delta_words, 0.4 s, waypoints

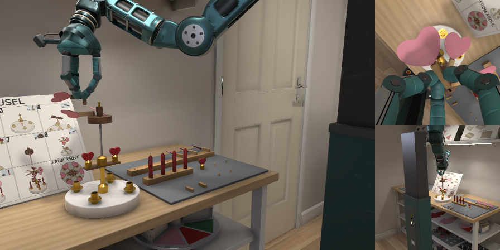R -261 73 801, -4 100 0, 43 2 90, 4, tips 0 -8 152, 14 8 152, -6 4 152. Base. Camera 1162, 0 18 98, 100 0 0

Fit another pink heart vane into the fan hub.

R left 5 down 18 near 20 tipnear 1 ccw 8 tipright 1 close 4t500507496i488494494m510494494 B500500500
